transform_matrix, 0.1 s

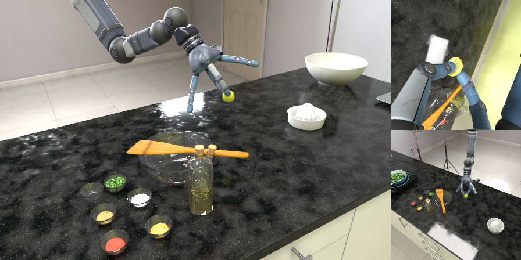R 569 273 167, 61 29 -74, 77 -43 47, 9, tips 0 -12 147, 115 0 128, 0 13 148, -116 0 128. Base. Camera 1274 -208 512, -77 41 -48, 49 87 -3
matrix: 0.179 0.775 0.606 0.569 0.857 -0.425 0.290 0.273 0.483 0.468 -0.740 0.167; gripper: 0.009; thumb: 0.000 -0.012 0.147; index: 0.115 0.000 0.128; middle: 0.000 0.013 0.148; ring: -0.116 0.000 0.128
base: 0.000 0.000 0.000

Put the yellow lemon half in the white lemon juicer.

matrix: 0.140 0.812 0.567 0.560 0.864 -0.379 0.330 0.326 0.483 0.444 -0.755 0.160; gripper: 0.000; thumb: 0.000 -0.010 0.146; index: 0.116 0.000 0.128; middle: 0.000 0.010 0.147; ring: -0.115 0.000 0.127
